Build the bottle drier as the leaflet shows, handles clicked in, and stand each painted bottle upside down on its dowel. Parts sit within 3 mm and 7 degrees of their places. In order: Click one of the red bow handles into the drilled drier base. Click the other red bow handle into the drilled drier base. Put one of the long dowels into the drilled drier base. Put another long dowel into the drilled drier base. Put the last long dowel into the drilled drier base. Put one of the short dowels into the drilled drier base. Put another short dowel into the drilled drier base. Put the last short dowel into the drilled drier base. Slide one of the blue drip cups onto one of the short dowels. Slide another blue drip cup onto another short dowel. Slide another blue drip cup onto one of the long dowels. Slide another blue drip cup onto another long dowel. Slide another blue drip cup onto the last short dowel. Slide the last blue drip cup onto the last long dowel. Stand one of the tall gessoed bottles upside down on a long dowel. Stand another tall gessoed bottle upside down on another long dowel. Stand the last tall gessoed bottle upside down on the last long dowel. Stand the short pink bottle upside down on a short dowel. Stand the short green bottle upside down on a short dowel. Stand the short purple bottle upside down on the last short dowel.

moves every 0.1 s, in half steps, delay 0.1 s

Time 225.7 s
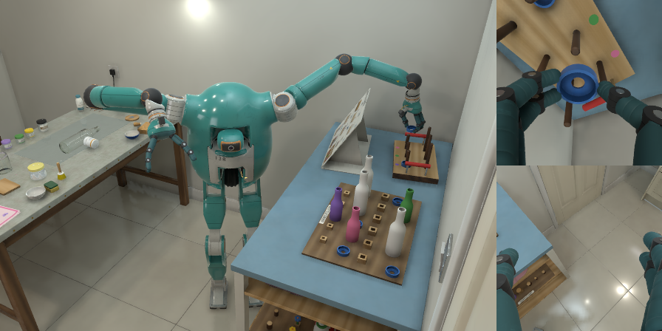C531 R435670548531564430409500459126t500425646i512574647m488574647e355647628 L684711690520597513448500585037t500527645i512473647m488474646e603643706

L496516496498500500500
L494532492494500500500
L494538492494500502500
L496538494496500502500
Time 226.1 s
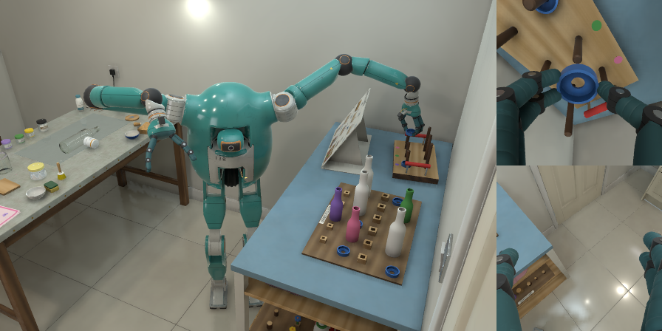C531 R435670548531564430409500459126t500425646i512574647m488574647e356647628 L684716689520597510448502585037t500527645i512473647m488474646e603644707

L498540496496500502500
L498540498
L500542500498500502500
L502544500498500504500e510522495
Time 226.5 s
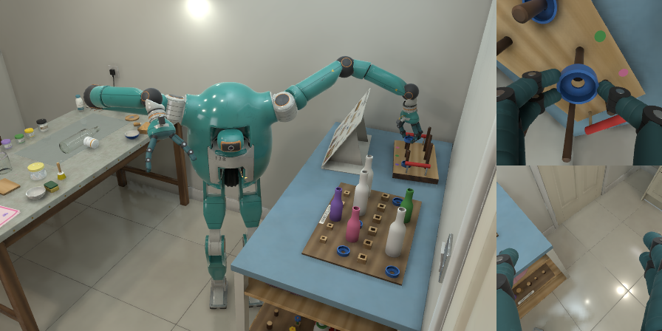C531 R435670548531564430409500459126t500425646i512574647m488574647e355647628 L683725688519598508448503585037t500527645i512473647m488474646e604646706

L502548502498500506500e514528493
L502552502496500508500
L504552502494500508500
L502552500496500508500
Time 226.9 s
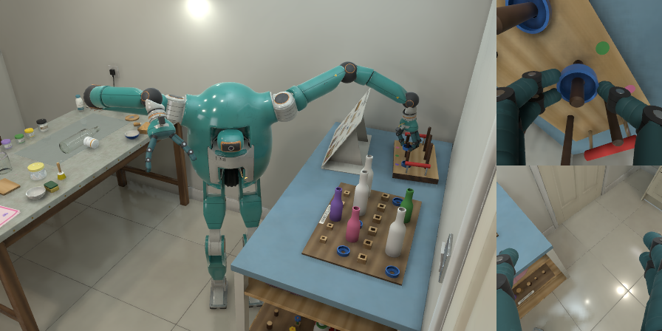C531 R435670548531564430409500459126t500425646i512574647m488574647e355647628 L683736688513599505447503585037t500527645i512473647m488474646e608651704

L502542500498500506500
L502528500498500502500
L500514502
hold
